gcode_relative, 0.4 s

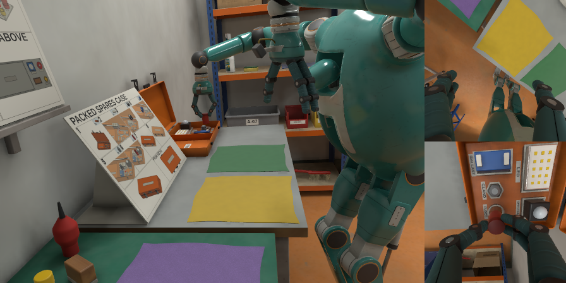R 480 -461 80, 0 0 -100, 96 -27 0, 20, tips 0 -19 145, 12 17 146, -12 19 146. L 356 269 250, -1 0 -100, 33 -94 0, 126, tips 0 75 145, 12 -74 147, -12 -74 147. Base. Camera 601 974 400, -9 -95 -30, -99 13 -9

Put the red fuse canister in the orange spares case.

T1 G91 G1 X1.3 Y1.4 Z-20.8 A0.0 B0.0 C0.0 S5.1
